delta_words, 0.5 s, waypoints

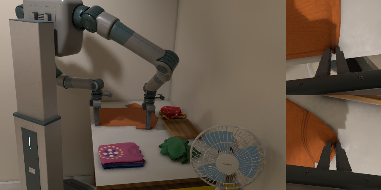R 73 745 1598, 0 100 0, 21 0 -98, 14. L -257 745 1618, 0 100 0, 21 0 -98, 13. Base. Camera 1539, 2 32 95, 100 -5 0

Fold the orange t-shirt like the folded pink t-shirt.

R left 2 down 4 away 6 tipaway 0 close 9 L left 2 down 2 away 6 tipaway 0 close 8 B500500500
